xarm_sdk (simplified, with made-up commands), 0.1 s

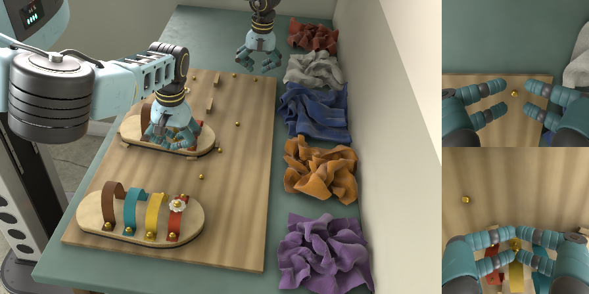R 395 -70 49, 0 0 -100, -100 6 0, 0, tips 19 -7 108, 19 7 108, -19 8 109, -19 -8 109. L 562 309 33, 0 0 -100, 100 0 0, 20, tips 18 18 109, 19 -18 109, -19 -18 109, -19 18 109. Base. Camera 569 -697 663, -7 72 -69, 99 14 4
right.set_servo_cartesian([395.4, -70.3, 48.6, -179.9, -0.1, -93.4])
right.set_gripper_position(0)
right.move_thumb(18.6, -6.5, 108.4)
right.move_index(18.6, 7.1, 108.3)
right.move_middle(-18.6, 8.5, 109.0)
right.move_ring(-18.6, -8.5, 108.9)
left.set_servo_cartesian([561.8, 308.9, 33.3, 179.8, 0.0, 90.0])
left.set_gripper_position(155)
left.move_thumb(18.4, 18.4, 108.6)
left.move_index(18.6, -18.1, 109.1)
left.move_middle(-18.6, -17.9, 108.9)
left.move_ring(-18.6, 17.9, 108.9)
base.move(0.0, 0.0, 0.0)

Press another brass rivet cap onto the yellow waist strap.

right.set_servo_cartesian([395.5, -70.5, 48.9, -179.9, -0.1, -93.6])
right.move_thumb(18.6, -6.3, 107.6)
right.move_index(18.6, 6.2, 107.6)
right.move_middle(-18.6, 6.8, 107.5)
right.move_ring(-18.6, -6.8, 107.5)
left.set_servo_cartesian([562.0, 308.9, 33.2, 179.8, 0.0, 90.0])
left.set_gripper_position(159)
left.move_thumb(18.4, 18.3, 108.5)
left.move_index(18.6, -18.4, 109.3)
left.move_middle(-18.6, -18.2, 109.1)
left.move_ring(-18.6, 18.2, 109.1)
base.move(0.0, 0.1, 0.0)
